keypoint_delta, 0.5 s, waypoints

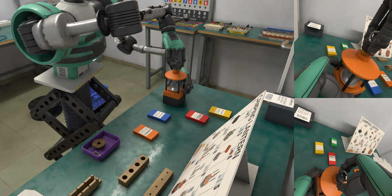R 120 379 896, 0 100 0, 37 1 -93, 20, tips 14 29 124, 24 64 125, 6 63 125, -10 42 57, -22 41 51. L 127 502 908, -42 55 -72, -86 0 51, 70, tips 16 -5 125, 23 -90 127, 6 -90 125, -10 -43 56, -22 -42 51. Base. Camera 561, 0 52 86, 100 1 0

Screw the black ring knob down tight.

R500499500497501508503501488t501494500i500506500m500507500r500498502l500499501 L499500499514501493489501508t500475498i499512501m500512499r500501500l501501501 B500500500
